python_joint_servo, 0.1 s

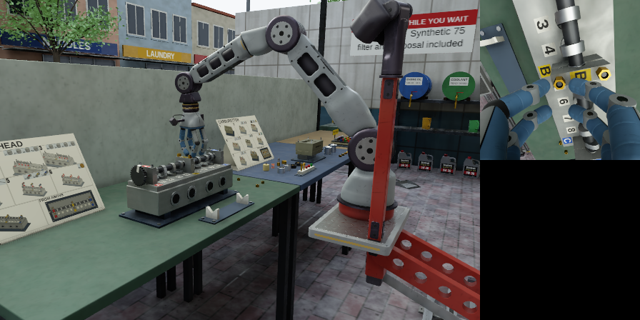R joints -9 35 84 -4 63 23, 899 83 203, -2 -7 -100, 98 -20 -1, 21, tips 18 -19 147, 18 18 146, -18 18 147, -18 -18 147. Torso joints 391. Base. Camera 56 1088 441, 53 -83 -20, -84 -54 2
arm.servo_j([-0.162, 0.604, 1.463, -0.074, 1.106, 0.400])
arm.gripper.move(0.021)
arm.move_thumb(0.018, -0.019, 0.147)
arm.move_index(0.018, 0.018, 0.146)
arm.move_middle(-0.018, 0.018, 0.147)
arm.move_ring(-0.018, -0.018, 0.147)
torso.move(0.391)
base.move(0.000, 0.000, 0.000)

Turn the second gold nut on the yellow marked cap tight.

arm.servo_j([-0.161, 0.607, 1.472, -0.052, 1.119, 0.825])
arm.gripper.move(0.019)
arm.move_thumb(0.018, -0.016, 0.147)
arm.move_index(0.018, 0.017, 0.146)
arm.move_middle(-0.018, 0.016, 0.147)
arm.move_ring(-0.018, -0.016, 0.147)
